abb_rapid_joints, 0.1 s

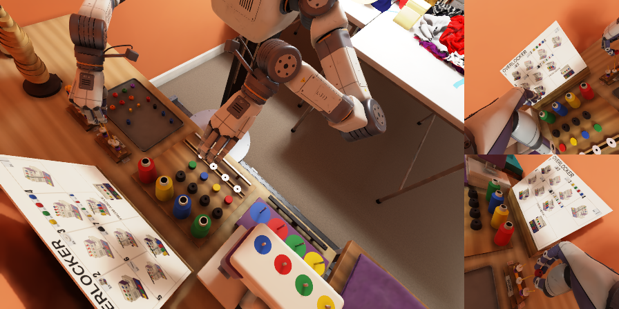R joints 57 24 -61 85 52 -64 12, 628 -33 934, 0 0 -100, 77 64 0, 11, tips 14 33 124, 24 58 126, 6 58 125, -10 42 58, -22 41 53. L joints 43 62 -30 126 55 -90 45, 501 291 1073, 0 0 -100, -100 0 0, 96, tips 15 12 123, 21 -106 124, 4 -106 125, -13 -107 122, -28 -104 102. Torso joints 745. Base. Camera 790 448 1550, -50 -19 -85, -65 73 22
T_ROB_R: MoveAbsJ [57.4,23.7,-60.7,85.1,51.6,-64.3,11.9], vmax, fine, tool0;
T_ROB_R: g_MoveTo 10.5;
T_ROB_R: Set_thumb [14.4,32.6,124.3];
T_ROB_R: Set_index [24.0,58.1,126.1];
T_ROB_R: Set_middle [6.1,58.2,125.4];
T_ROB_R: Set_ring [-10.3,41.7,57.7];
T_ROB_R: Set_little [-21.6,41.1,52.6];
T_ROB_L: MoveAbsJ [43.3,61.6,-29.6,125.8,54.5,-90.3,44.9], vmax, fine, tool0;
T_ROB_L: g_MoveTo 96.0;
T_ROB_L: Set_thumb [15.0,12.0,123.1];
T_ROB_L: Set_index [21.1,-105.7,124.2];
T_ROB_L: Set_middle [4.0,-106.2,125.3];
T_ROB_L: Set_ring [-12.6,-106.9,121.5];
T_ROB_L: Set_little [-28.2,-104.4,102.2];
Set_torso [745.1];
Set_base [0.0,0.0,0.0];

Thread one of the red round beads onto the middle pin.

T_ROB_R: MoveAbsJ [57.1,23.4,-60.8,83.9,51.3,-63.3,11.3], vmax, fine, tool0;
T_ROB_R: g_MoveTo 0.0;
T_ROB_R: Set_thumb [15.8,41.6,121.8];
T_ROB_R: Set_index [22.6,52.3,124.2];
T_ROB_R: Set_middle [6.0,54.6,123.5];
T_ROB_R: Set_ring [-10.5,41.9,57.4];
T_ROB_R: Set_little [-21.1,41.1,52.6];
